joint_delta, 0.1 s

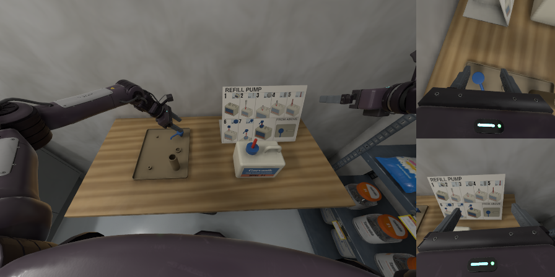R joints 38 104 -25 120 -42 2 -71, 546 -379 1242, 80 17 -57, 21 -98 0, 110. L joints 88 46 -104 72 -45 26 -129, 629 196 983, 21 -55 -81, -95 -30 -4, 64. Torso joints 807. Base. Camera 131 6 1512, 62 5 -78, 9 -100 0

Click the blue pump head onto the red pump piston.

R500501499500501501500500 L451515518466545511522500 B500500500
